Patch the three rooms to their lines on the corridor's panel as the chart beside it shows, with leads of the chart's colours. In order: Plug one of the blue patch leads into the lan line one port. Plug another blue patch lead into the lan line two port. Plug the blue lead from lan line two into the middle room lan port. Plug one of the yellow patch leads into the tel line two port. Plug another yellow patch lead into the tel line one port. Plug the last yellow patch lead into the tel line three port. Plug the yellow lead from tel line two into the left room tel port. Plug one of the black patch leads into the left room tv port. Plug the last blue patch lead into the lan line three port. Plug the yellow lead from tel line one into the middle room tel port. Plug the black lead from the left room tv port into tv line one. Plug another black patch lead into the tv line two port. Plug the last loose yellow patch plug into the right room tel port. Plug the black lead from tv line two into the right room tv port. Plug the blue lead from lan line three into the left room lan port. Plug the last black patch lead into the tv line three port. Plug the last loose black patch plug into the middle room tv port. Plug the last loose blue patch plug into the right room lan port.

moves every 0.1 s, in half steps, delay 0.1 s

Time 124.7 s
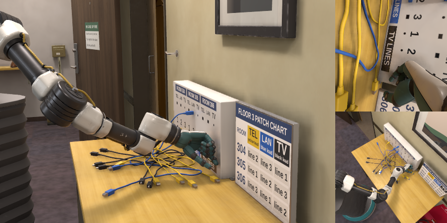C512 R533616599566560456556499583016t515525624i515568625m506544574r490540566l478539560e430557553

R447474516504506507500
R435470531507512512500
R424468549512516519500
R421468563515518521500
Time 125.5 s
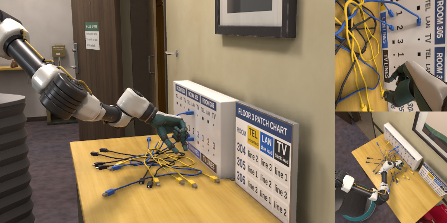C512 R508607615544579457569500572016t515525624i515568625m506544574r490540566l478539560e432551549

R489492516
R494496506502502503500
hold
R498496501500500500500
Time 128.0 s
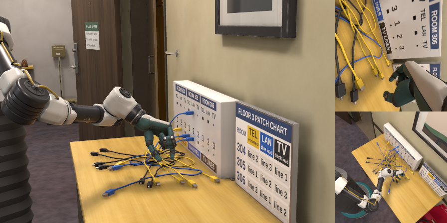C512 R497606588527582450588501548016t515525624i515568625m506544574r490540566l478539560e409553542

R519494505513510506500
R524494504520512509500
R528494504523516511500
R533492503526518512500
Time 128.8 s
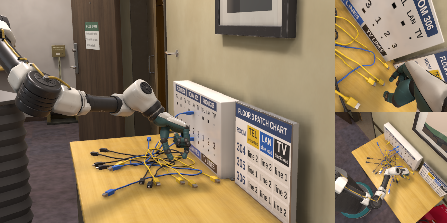C512 R508606590508596472595501531016t515525624i515568625m506544574r490540566l478539560e417548545

R534498502529520505500
R535500504529520505500
R535502504531518504500
R537502503531518504500
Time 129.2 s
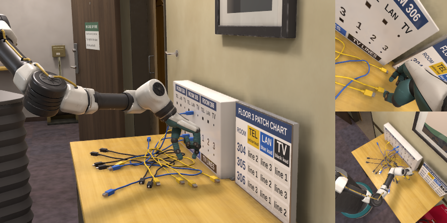C512 R515606591501600493598500518016t515525624i515568625m506544574r490540566l478539560e420549549

R537506503530518503500
R535510504529518501500
R535512504528518499500
R535514504528518499500
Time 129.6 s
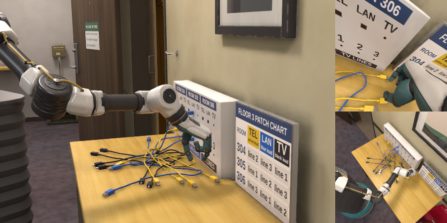C512 R523608592499599514600501506016t515525624i515568625m506544574r490540566l478539560e423552555

R533518503525516499500
R528522504521514499500
R522526505512508497500
R516526507
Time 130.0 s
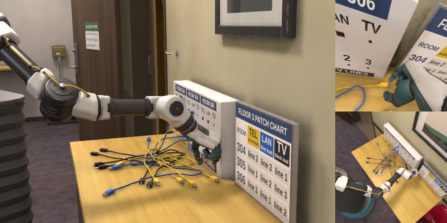C512 R530612593501595532600501494016t515525624i515568625m506544574r490540566l478539560e426556563

R506516506
hold
hold
hold
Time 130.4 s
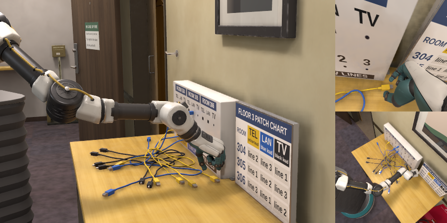C512 R533616594502594534600500493016t515525624i515568625m506544574r490540566l478539560e427557569

hold
hold
R496496500
hold
hold
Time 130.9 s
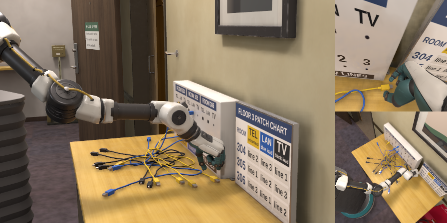C512 R533616594503594534600500493016t515525624i515568625m506544574r490540566l478539560e427557569

hold
R498504508489504502500t500503499i500497499
R501516513480506503500t501515496i502486496m500500498r500500498l501500498
R500524519477506505500t500505499i500496499m500499500r499500500l501500500
R501526516479506504500t501514496i502487496m500500498r500500498l500500498
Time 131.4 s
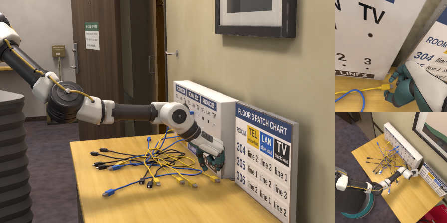C512 R533618595502596528600500491009t515530623i516564624m506544574r490540565l479539559e428559573

R499524510487504501500t500499501i500502501m500500501r500500501l500500501
R498522504493502500500t501511497i501489497m500500498r500501499l500500499
R497514499t500497502i499503502m500500501r500500501l500500501
R493514500t499490503i497512504m500500501r500500501
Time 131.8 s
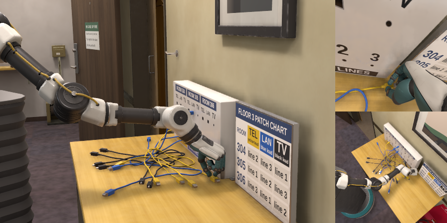C512 R534623597502598518599500488000t516538622i517555622m506543573r490540565l479539559e429561582

R493514500t499488503i497517505
Rt499488502i497519505
Rt500496500i497521505
Rt500501500i496523505
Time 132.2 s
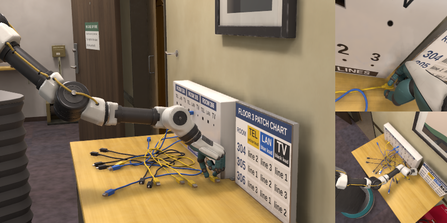C512 R534623597502598517599500488006t515528625i517554622m506543574r490540566l478539559e429561584

Rt500502500i496525506
Ri496525505
Ri496525504
R496514500i499507500
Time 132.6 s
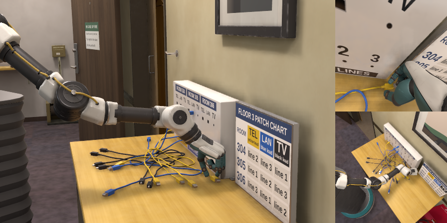C512 R534623597502599517599500488014t515528625i514570627m506544574r490540566l478539559e429561584

R496498500t500497500i501498499
R493488500i501496498
R493476500i501494498
R489462497i501494499
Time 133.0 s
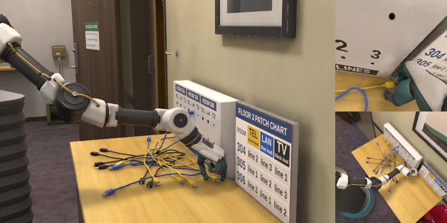C512 R534625596502599517599501488018t515526624i514575626m506544574r490540566l478539559e429561583

R482460494
R481462493i500497500
R486466497
R492478498i500499500
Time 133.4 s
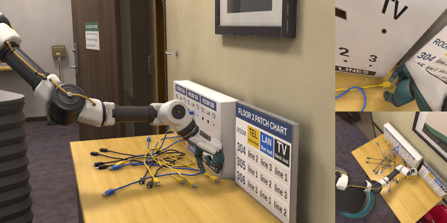C512 R531618595502599517599501488016t515525625i515569625m507543574r490540566l478539559e426561575

hold
R498496501
hold
hold
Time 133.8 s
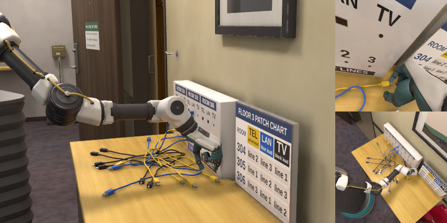C512 R531616595501599517599501488016t515525625i515569625m507543574r490540566l478539559e426561573

hold
R504506502506498499500
R511518503512498497500
R514526503515498498500
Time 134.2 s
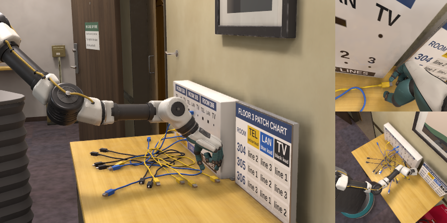C512 R532617595502598520599501489016t515525625i515569625m507543574r490540566l478539559e426561574

R512528504512498497500
R507526503508498497500
R501522502
R496514500
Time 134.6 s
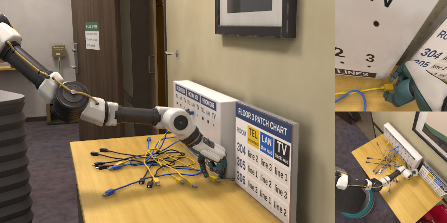C512 R535624596503596527600500490016t515525625i515569625m507543574r490540566l478539559e429560579

R494508501
hold
R496500500
hold
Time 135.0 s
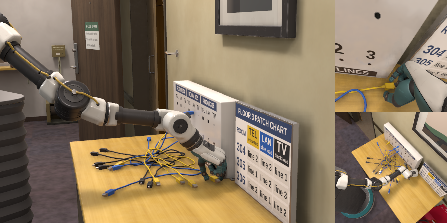C512 R534625596503596527600500490015t515525624i515569625m507543574r490540566l478539559e430560581

hold
Rt499506500i500494500
Rt500504500
Rt501513497i502489497m500500499r500500499l501500499
Rt501523493i503480493m500500497r500500497l501500497
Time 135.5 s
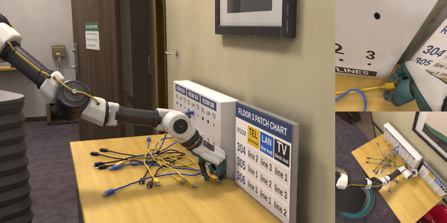C512 R534625596503596527600500490012t515527625i515565626m507543574r490540566l478539559e430559582

Rt502529489i504475489
Rt502524491m500500497r500500497
R496496500m500500497r500500497l500500498
R493488500m500500497l500500498
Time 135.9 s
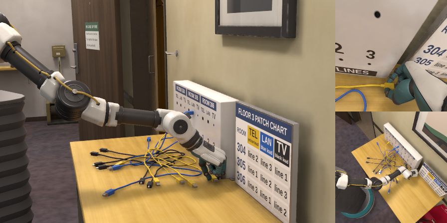C512 R535626596503596527600500490002t516534623i521559624m507543571r490540563l479539557e430560582

R492476498i498478490m500500497r500500497l501501498
R493456500t503516494i496485494m500500497l501501498
R490440499t504508497i496492497m500500497r500501497l500501498
R489424497i499492497m500500497l500500498
